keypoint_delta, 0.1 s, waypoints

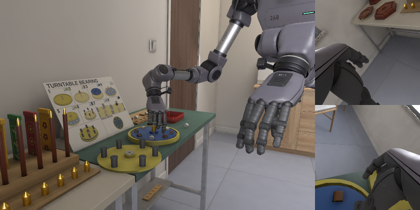R 12 288 947, -1 100 0, 22 0 -98, 30, tips 15 13 124, 23 73 126, 5 43 74, -11 40 66, -27 38 59. L 213 156 451, 0 100 0, 79 0 61, 96, tips 15 12 123, 26 -105 124, 5 -106 125, -16 -106 122, -40 -102 103. Base. Camera 360, 0 19 98, 100 -1 0

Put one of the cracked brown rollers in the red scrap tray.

R516508525501501488508500510t500508500i500497500m500500500r500500500l500500501 L500500500500500500500500500 B500501499
